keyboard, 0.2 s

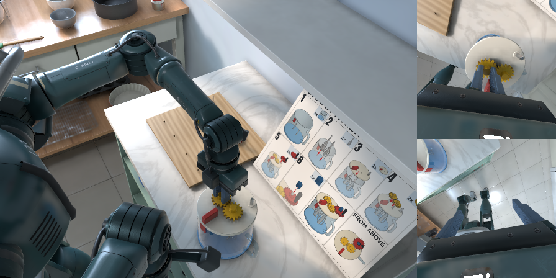R -80 603 214, 0 100 0, 25 0 -97, 110. L 33 728 492, 1 100 0, 69 -1 -73, 15. Base. Camera 1746, 0 74 68, 100 0 0

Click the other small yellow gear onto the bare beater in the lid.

L> f8 x15
